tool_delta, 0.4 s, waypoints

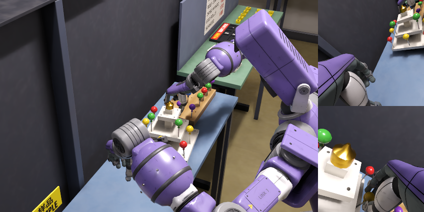R 74 849 1244, -2 100 -1, -85 -1 52, 18, tips 15 30 125, 24 63 126, 6 64 125, -10 43 55. L -84 764 825, 0 100 0, 40 0 -91, 42, tips 15 -18 124, 24 -75 126, 6 -75 126, -10 -41 66. Camera 980, 1 55 83, 100 -2 0

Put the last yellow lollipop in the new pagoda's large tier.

R501500504500500500485t501508498i499495498m500497499r500500500 L500500500500500500501t500500500i500500500m500500500r500500500
